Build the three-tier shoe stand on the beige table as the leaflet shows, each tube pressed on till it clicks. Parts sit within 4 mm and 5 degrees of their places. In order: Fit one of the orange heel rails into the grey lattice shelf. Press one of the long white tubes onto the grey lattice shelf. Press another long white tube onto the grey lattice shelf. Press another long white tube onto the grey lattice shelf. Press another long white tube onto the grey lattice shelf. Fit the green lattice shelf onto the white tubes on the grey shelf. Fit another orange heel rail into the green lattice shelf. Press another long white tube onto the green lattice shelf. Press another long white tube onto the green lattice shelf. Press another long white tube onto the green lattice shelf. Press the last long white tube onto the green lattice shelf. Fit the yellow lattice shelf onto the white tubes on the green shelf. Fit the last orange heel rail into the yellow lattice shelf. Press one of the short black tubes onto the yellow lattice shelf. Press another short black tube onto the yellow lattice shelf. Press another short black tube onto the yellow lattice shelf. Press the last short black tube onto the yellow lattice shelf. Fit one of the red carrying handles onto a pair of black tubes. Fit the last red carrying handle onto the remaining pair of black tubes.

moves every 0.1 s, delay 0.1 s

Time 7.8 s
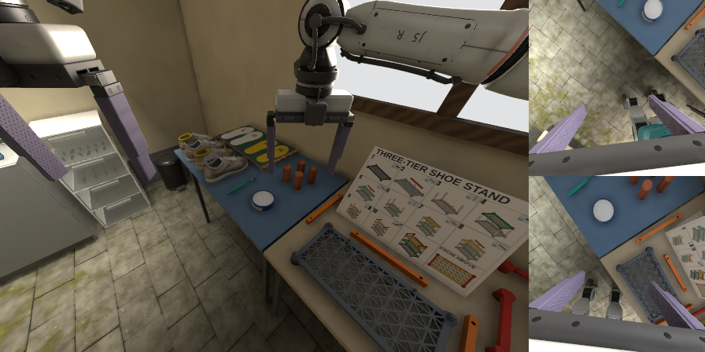C539 R521565333500600500600500500128e582509291 L438543301500600500600500500128e391483243 E500539

B500500422
L500500500 B500500422
B500500423
B500500425
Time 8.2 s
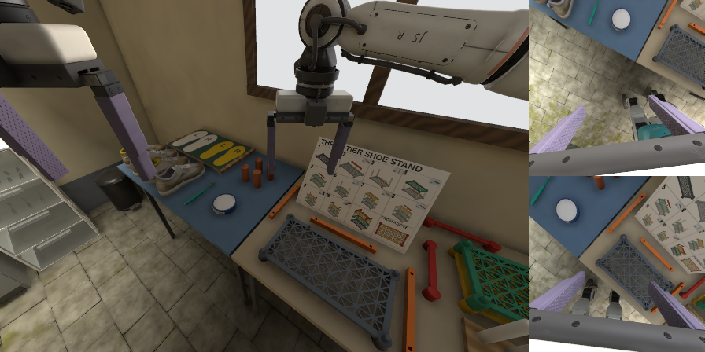C539 R521565333500600500600500500128e582509291 L438543301500600500600500500128e391483243 E500539

B500500429
B500500434
B500500439
B500500446
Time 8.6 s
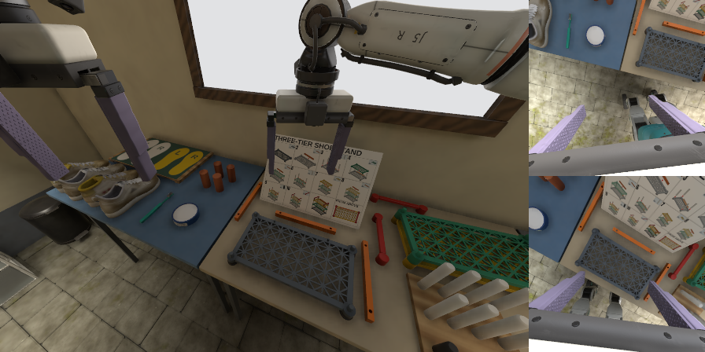C539 R521565333500600500600500500128e584509289 L438543301500600500600500500128e392483246 E500539

B500500454
B500500463
R499500500 L499500499 B500500472
B500500481
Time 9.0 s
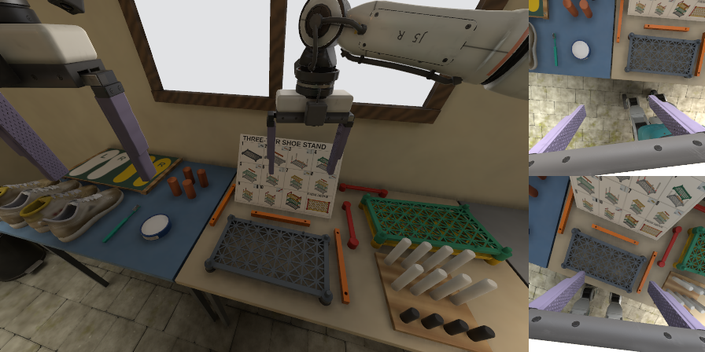C539 R521565333500600500600500500128e582509291 L438543301500600500600500500128e391483243 E500539

R499500500 B500500491
R499500500 L499500500
hold
hold
